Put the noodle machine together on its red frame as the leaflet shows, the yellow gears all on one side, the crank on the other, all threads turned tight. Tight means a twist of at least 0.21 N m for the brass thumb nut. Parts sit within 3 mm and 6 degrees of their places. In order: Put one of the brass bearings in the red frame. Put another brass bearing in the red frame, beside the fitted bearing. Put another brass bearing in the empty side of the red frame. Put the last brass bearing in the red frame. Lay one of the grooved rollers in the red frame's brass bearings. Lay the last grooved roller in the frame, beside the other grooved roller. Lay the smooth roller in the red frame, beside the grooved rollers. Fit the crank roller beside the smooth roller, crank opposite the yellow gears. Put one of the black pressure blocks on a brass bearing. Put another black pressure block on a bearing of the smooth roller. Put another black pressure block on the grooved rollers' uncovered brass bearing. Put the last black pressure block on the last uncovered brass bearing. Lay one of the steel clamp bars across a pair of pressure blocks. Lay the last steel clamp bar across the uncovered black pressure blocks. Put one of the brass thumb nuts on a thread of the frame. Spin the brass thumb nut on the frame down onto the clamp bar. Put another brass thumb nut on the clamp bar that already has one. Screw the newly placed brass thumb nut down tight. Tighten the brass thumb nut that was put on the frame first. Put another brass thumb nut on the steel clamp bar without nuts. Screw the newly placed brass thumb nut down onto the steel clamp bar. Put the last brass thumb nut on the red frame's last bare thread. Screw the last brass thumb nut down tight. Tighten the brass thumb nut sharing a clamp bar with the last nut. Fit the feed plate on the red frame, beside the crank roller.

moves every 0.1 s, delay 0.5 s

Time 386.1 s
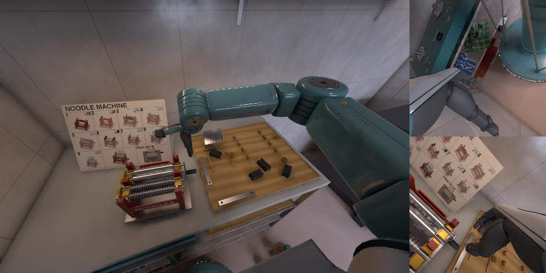C544 R487598332505599484474516595039t515520624i521574626m505574626e565543320 L422691192486589456506457410096t515512623i521394624m504394625e434583144 E483544

R551514497503497501500e548504464
R551515495503496501500e548503458
R550517494503496501500
R549519493503497501500
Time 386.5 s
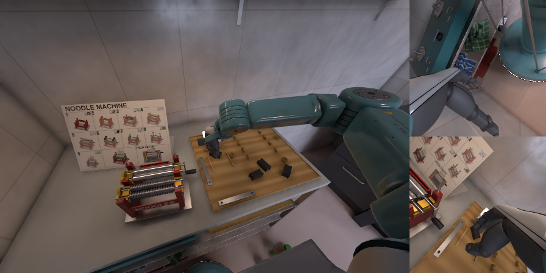C544 R506603334504599489469512594039t515520624i521574626m505574626e589547313 L422691192486589456506457410096t515512623i521394624m504394625e434583144 E483543

R545520492503498501500
R538520492502498501500
R528517493502498501500
R518512496
